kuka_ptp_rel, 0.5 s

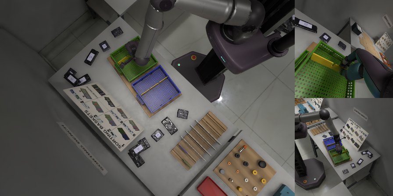R joints 28 72 16 94 84 -53 -31, 484 -236 865, -7 -8 -99, 6 -100 8, 0, tips 15 40 124, 24 51 125, 7 54 125, -10 43 56, -22 42 51. Torso joints 866. Base. Camera 607 217 1972, -7 -15 -99, -89 45 0

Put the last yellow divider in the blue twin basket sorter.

PTP_REL {A1 -0.40, A2 1.37, A3 -0.28, A4 -1.23, A5 -0.78, A6 0.26, A7 1.14}
GRIP(0.4)
